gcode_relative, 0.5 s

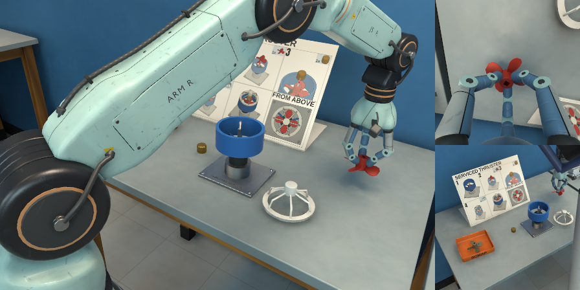R 616 -34 80, 1 0 -100, -6 100 0, 18, tips 0 -18 146, 14 7 146, -15 9 146. Base. Camera -88 -391 521, 53 68 -51, 80 -60 2

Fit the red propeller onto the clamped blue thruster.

G91 G1 X-52.7 Y51.5 Z81.1 A0.3 B-0.2 C6.4 S3.1
